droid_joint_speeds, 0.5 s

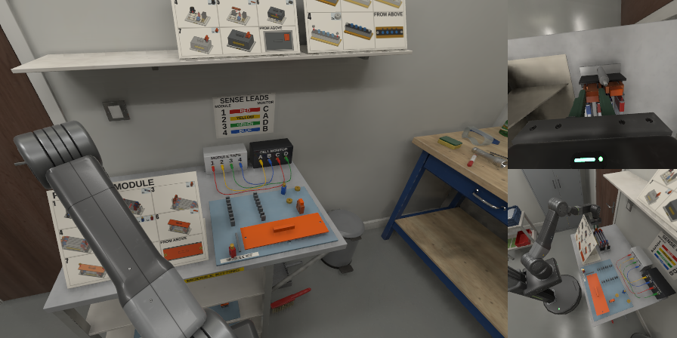R joints -26 61 46 0 73 -54, 704 242 109, 0 -1 -100, 99 -16 0, 23. Torso joints 523. Base. Camera -85 -31 711, 75 -30 -58, -37 -93 0

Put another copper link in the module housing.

[0.00, 0.04, 0.02, 0.00, -0.06, 0.00, 1.00, 0.000, 0.000, 0.000, 0.000]
